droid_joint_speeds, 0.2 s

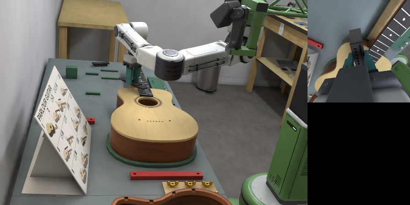R joints -33 84 86 106 -85 -96 -22, 733 -150 1014, 0 0 -100, -77 -64 0, 34. Torso joints 445. Base. Camera 969 1391 1624, -20 -89 -41, -98 16 12

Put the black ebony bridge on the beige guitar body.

[-0.72, -0.08, -0.05, 0.43, 0.02, -0.10, -0.58, 1.00, 0.001, 0.000, 0.000, 0.00]
